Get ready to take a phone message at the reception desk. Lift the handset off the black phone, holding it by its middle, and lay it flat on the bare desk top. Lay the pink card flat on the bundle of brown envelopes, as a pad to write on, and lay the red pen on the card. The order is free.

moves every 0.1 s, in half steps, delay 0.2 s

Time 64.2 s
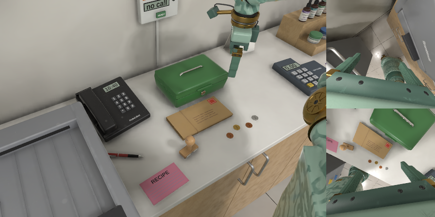C546 R552608404500600501523499597110e624556405 L455624227501600500524500597110e508586182

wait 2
R502504502498500502500
R501510504494502503500
R499518506489502507500e509540521 L502498500
R497526504485502508500e510558532
R492534501481502510500e505570537
R484540496477498509500e497580540
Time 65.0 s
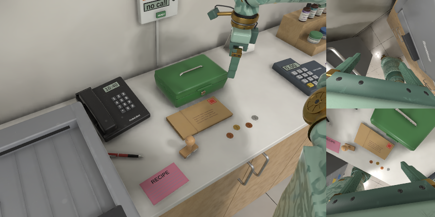C546 R551611404497600495524506597110e626560408 L455625227501600500524500597110e508586182

R475548489475494509500e484592542
R463552477475490509500e468600542
R451550461477484509500e453598538
R439546445477478507500e429594535
R429540430481474506500e405590530
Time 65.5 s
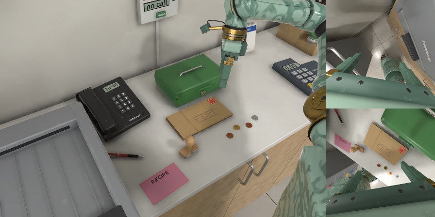C546 R545623401489596472519529594110e623583418 L455624227501600500524500597110e508586182

R424532417487468506500e391572518
R424520405495464505500e378548506
R427508399503460506500e368526494
R433502398509460505500e367506482
R442496402516460504500e372484473
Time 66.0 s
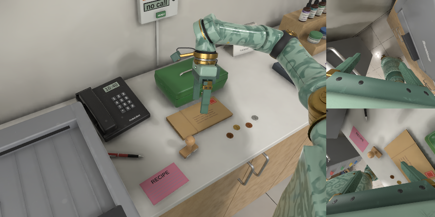C546 R525632380496591458490541591110e596604424 L455624227501600500524500597110e508586182

R454490407521462507500e384468464
R463488416525466507500e395454456
R469486429527470508500e411448454
R475488442529474508500e424448452
R480490455527478508500e440450454
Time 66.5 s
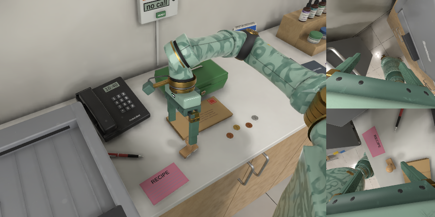C546 R511631355504597476457524587110e563599416 L455624227501600500524500597110e508586182

R484490466523482507500e455450458
R491492477519488507500
R496494485513492506500
R497496494506496503500
R498498498
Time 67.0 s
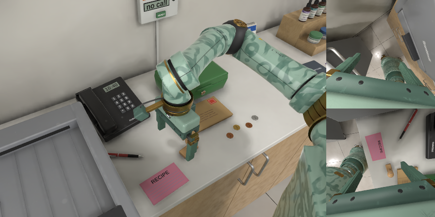C546 R507629345501600498442502581110e548586404 L455624227501600500524500597110e508586182

R500500500500500500500
hold
R502498500
R500504498500500500494
R497522492
R490546485
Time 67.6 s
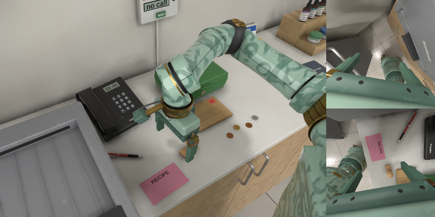C546 R506628344500600500441500581107e546585403 L455624227501600500524500597110e508586182

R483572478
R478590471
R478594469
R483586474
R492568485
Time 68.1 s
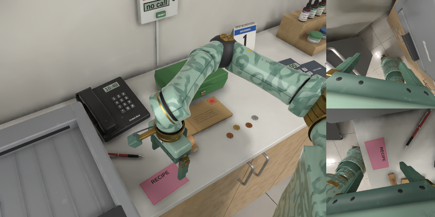C546 R502646339501600500441500581104e541594400 L455624227501600500524500597110e508586182

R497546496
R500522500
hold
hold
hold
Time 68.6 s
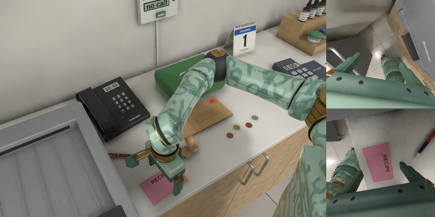C546 R500659336500600500441500581104e539605397 L455624227501600500524500597110e508586182

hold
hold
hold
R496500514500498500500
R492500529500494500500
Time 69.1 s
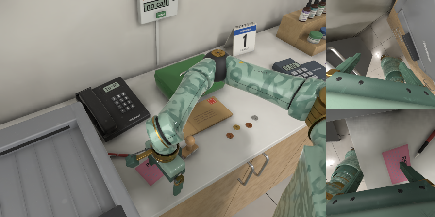C546 R500659336500600500441500581104e539605397 L455624227501600500524500597110e508586182

R486498547500490500500
R482498558500488500500
R485500552498490500500
R491500537500492500500
R496498518
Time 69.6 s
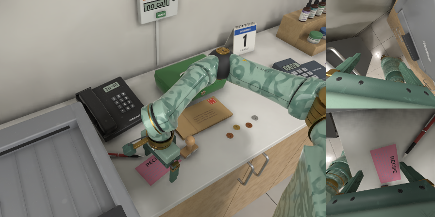C546 R497659347500600500435500576104e543606401 L455624227501600500524500597110e508586182

R499498504
R500498500500500500500
hold
R500502500500500500479
R502516500
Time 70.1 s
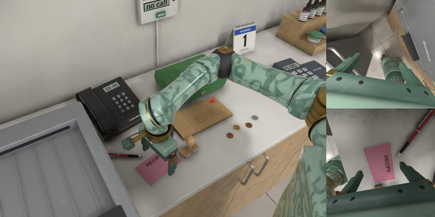C546 R496659350501600500433501574104e545607403 L455624227501600500524500597110e508586182

R502530502
R502532502
R502524502e504524501
R502512500
hold
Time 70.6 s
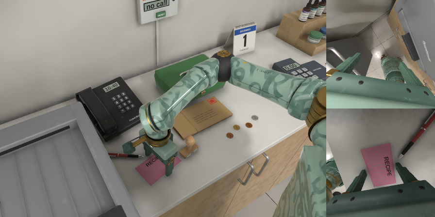C546 R496665351501600500433501574083e545610403 L455624227501600500524500597110e508586182

hold
hold
hold
hold
hold
hold
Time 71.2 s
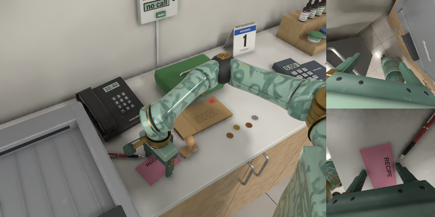C546 R496666351501600500433500574083e546612403 L455624227501600500524500597110e508586182

hold
R502500500500500500492
hold
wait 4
R500480500
R502458500
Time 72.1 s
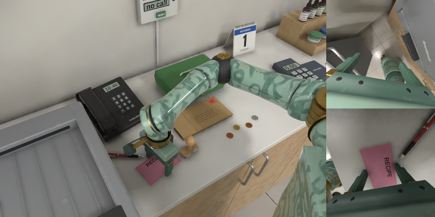C546 R496666351501600500433500574076e546612403 L455624227501600500524500597110e508586182

R502430500
R502410500
R507402507500504500500
R515406520500508500500
R536436547500508500500
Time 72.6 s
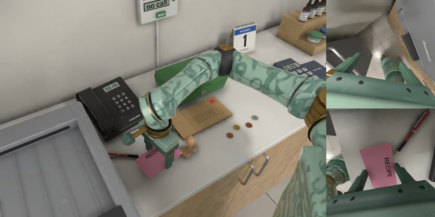C546 R496652351500600500433500574076e545603403 L455624227501600500524500597110e508586182

R553470572500508500500
R561494585500510498500
R563502587500510498500
R563504585500508498500
R565504585500508498500
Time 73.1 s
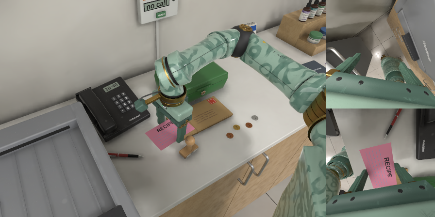C546 R506638365500600500439500579076e559593413 L455624227501600500524500597110e508586182

R565508587500508500500
R563518587500510500500
R558538578500510498500
R550558567500510498500
R536572551502510498500
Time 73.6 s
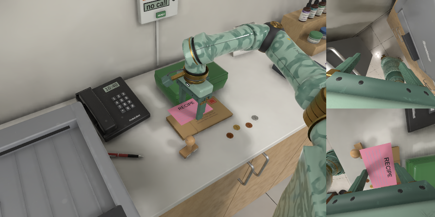C546 R523641388499600499446500584076e585597423 L455624227501600500524500597110e508586182

R526576536502508500500
R515560520500504500500
R509540509500502500500
R504528503
R502522500
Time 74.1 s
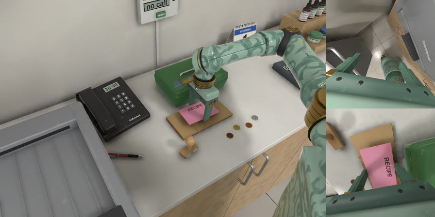C546 R532657400500600500452500587076e600601424 L455624227501600500524500597110e508586182

R500514500
hold
hold
hold
R500502500
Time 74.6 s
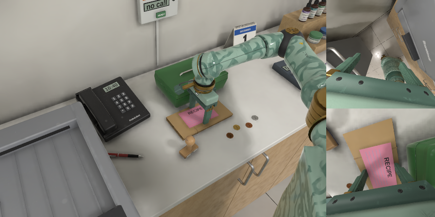C546 R532662400500600500452500588076e600602424 L455624227501600500524500597110e508586182

R500498500498502500508
hold
R500498500500500500500
hold
hold
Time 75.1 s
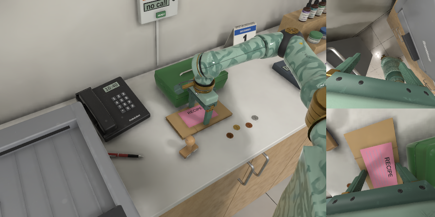C546 R532662401500600500453500588084e600602424 L455624227501600500524500597110e508586182

hold
R500482498500500500460
R493466493500502502460
R469460478499510506472
R443464460499516510500
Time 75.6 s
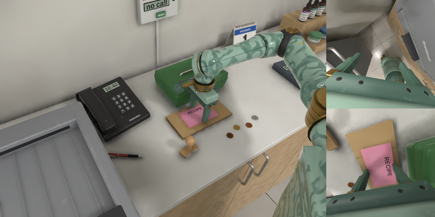C546 R532660400500600500453500588050e600602424 L455624227501600500524500597110e508586182

R422476449496520512500
R415486444496522514500
R413492440498522514500
R415498440498522514500
R413500442496522516500
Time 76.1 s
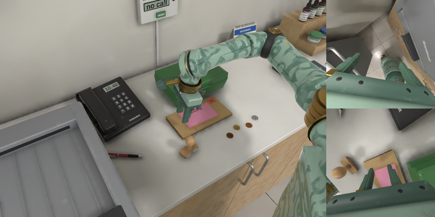C546 R514653388490600499468498595038e585602423 L455624227501600500524500597110e508586182

R413500442496522516500
R411498440496522516500
R411500440498522516500
R413500442498522516500
R413502444498522516500
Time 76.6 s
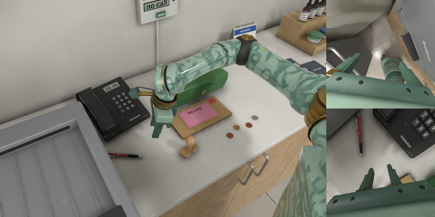C546 R492653374479598499486498599038e563603416 L455624227501600500524500597110e508586182

R416506446498520514500
R427512454496518512500
R453520472499510510500
R477528489499504506500
R492520499
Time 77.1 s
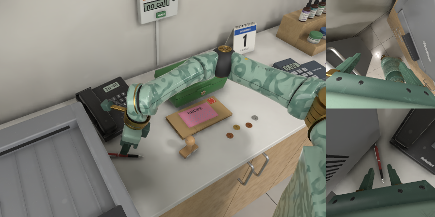C546 R469655359468595502507500600038e544605403 L455625227501600500524500597110e508586182

hold
hold
hold
R501514504500500500492
R499528506
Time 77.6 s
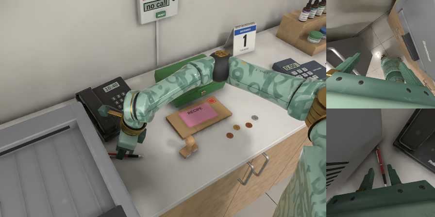C546 R467659358466594503507500600038e543608400 L455624227501600500524500597110e508586182

R497530504
R496524501
R498512500
hold
hold
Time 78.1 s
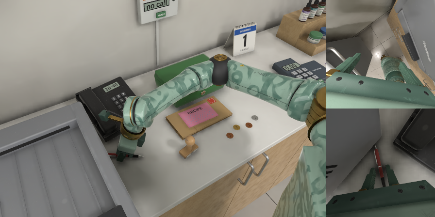C546 R466665359467594503507500600030e543611400 L455624227501600500524500597110e508586182

hold
R502498500500500502470
hold
hold
hold
hold
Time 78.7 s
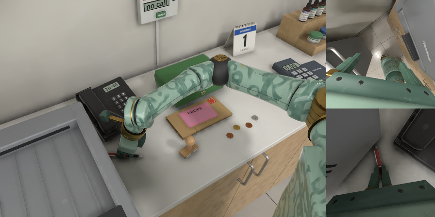C546 R466665359466594503507500600008e543612400 L455624227501600500524500597110e508586182

hold
R512486500
R528470502500498500500
R551458511500490500500
R570454523500482498500
R582460535500480498500
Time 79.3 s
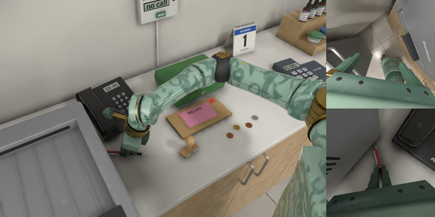C546 R470661359465594502506500600008e545610402 L455625227501600500524500597110e508586182

R587470546500478498500
R588482554500478498500
R585494558500478498500
R585500562500478498500
R584502564500478498500
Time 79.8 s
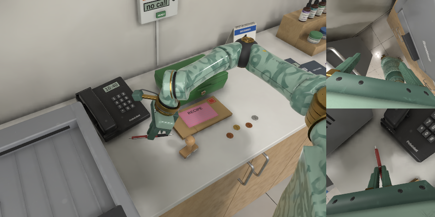C546 R489653369466594496489500599008e564606416 L455624227501600500524500597110e508586182

R584502564498478500500
R585504562498478500500
R585504562500480498500
R583504561500480498500
R579506557500480500500
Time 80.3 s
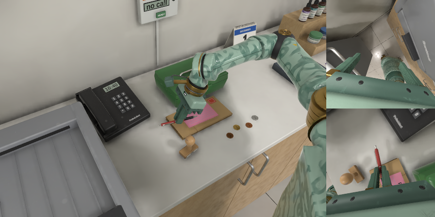C546 R514653387467594489467500594008e594604424 L455624227501600500524500597110e508586182

R570510550500482500500
R550512535500488500500
R530516520500494500500
R513520508500496498500
R504518503
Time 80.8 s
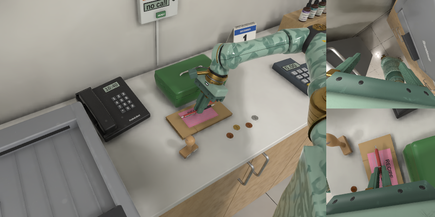C546 R531655399469594484454500589008e618598422 L455624227501600500524500597110e508586182

R500512500500500500500
hold
hold
hold
R500502500
R500504500500500500519
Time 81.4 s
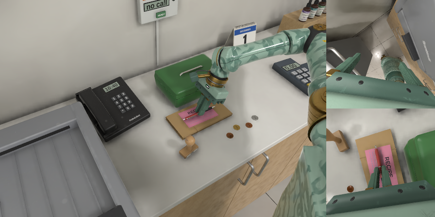C546 R532659400470594484452500588008e619597421 L455624227501600500524500597110e508586182

R500504500
hold
hold
hold
hold
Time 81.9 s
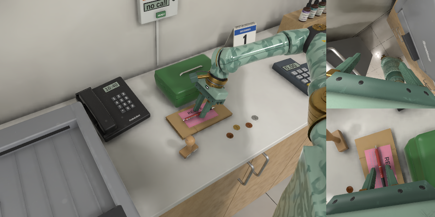C546 R532660400470594484452500588027e619598422 L455624227501600500524500597110e508586182

R504480501500502500540
R504460503500504500540
R494438503500516500527
R479426503500528498500
R466428501500534498500
R454440500500536498500
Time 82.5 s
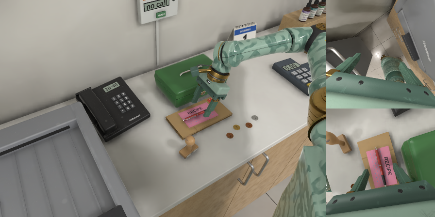C546 R532652401469594486457500590076e620597421 L455624227501600500524500597110e508586182

R438452496500536498500
R426466492500536498500
R417480489500538498500e395510504
R409488488500538498500e393506498
R405492487500538500500e389502487
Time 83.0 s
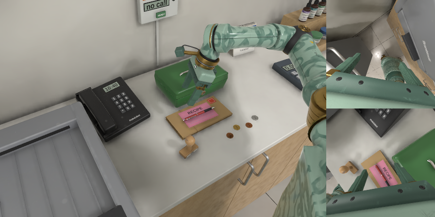C546 R518638400468595496489501599076e603600424 L455624227501600500524500597110e508586182

R403496485500538500500e390500479
R405496485500536500500
R405494485500536500500
R405494485500538500500
R405494485502538500500
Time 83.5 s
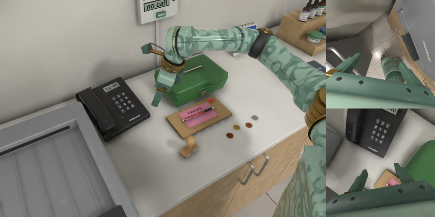C546 R492636397470595506524501597076e573600420 L455624227501600500524500597110e508586182

R405494487502538500500
R405494487500538500500
R405496487500536500500
R407498488502536500500
R414502491502534502500
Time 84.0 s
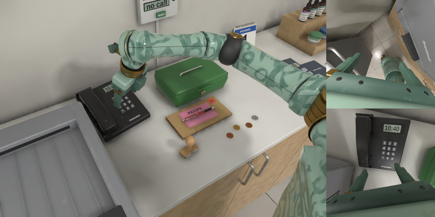C546 R467635393476596515556501583076e547597405 L455624227501600500524500597110e508586182

R424506494502530502500
R448514499502520502500
R469524504502510502500
R487522508
R495510507
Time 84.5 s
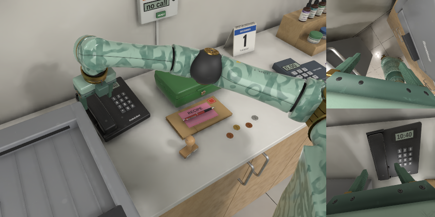C546 R446637390483596521576499565076e527594379 L455625227501600500524500597110e508586182

hold
hold
R503516508500502500490
R504534515
R500548518
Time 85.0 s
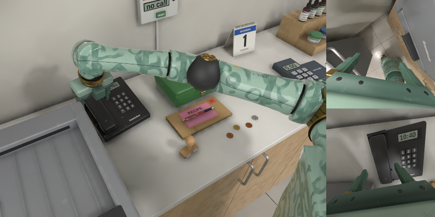C546 R444640391483596522577500564076e526595376 L455624227501600500524500597110e508586182

R496552516
R495542509
R495528505
R497512504
R500504502500500502500
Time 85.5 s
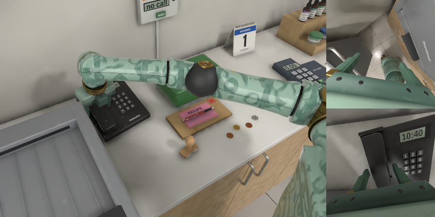C546 R444651395483596522578499563066e525600375 L455625227501600500524500597110e508586182

hold
R502498500
hold
hold
hold
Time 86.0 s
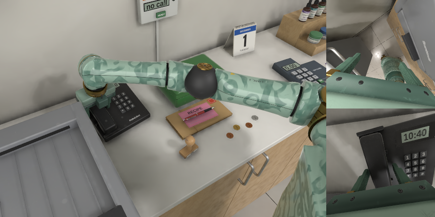C546 R444653396482596522578500563066e525601374 L455624227501600500524500597110e508586182

R500498500500500500460
R500498500500500500460
R502498498500500500460
R502500500500500500490
R502498500500500500490
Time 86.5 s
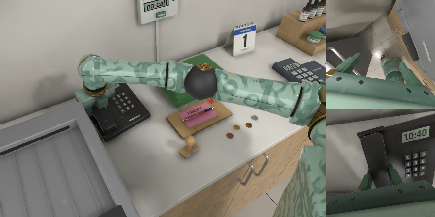C546 R444653396482596522578500563039e525601374 L455624227501600500524500597110e508586182

R502498500500500500490
hold
hold
hold
hold
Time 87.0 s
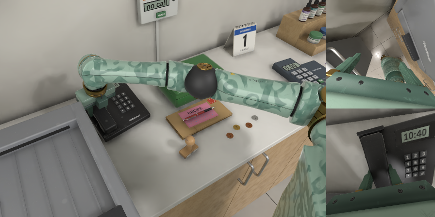C546 R444653396483596522578500563039e525601374 L455625227501600500524500597110e508586182

R504482497
R511464491
R528456486498500498500
R551460481495500495500e537490571
R573474467493500493500e551494584
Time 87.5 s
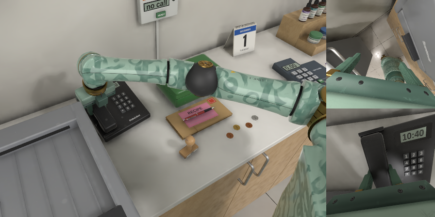C546 R444650395482596522578500563039e526600377 L454625227501600500524500597110e508586182

R591488454489500490500e552496580
R591502439487500488500
R586510429487500488500
R581516424489500489500
R579520424489500489500
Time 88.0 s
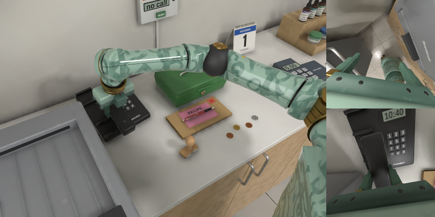C546 R462644384487598516578501563039e538599397 L455624227501600500524500597110e508587182

R573530425487500488500
R566540428487500488500
R557552437489500489500
R543556449489500490500
R527548465
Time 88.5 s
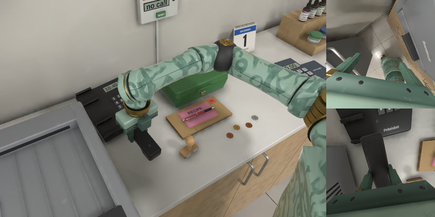C546 R482651364495600506578500563039e543600402 L455624227501600500524500597110e508587182

R513536481496500497500
R505526493
R502520498
R502512500
hold
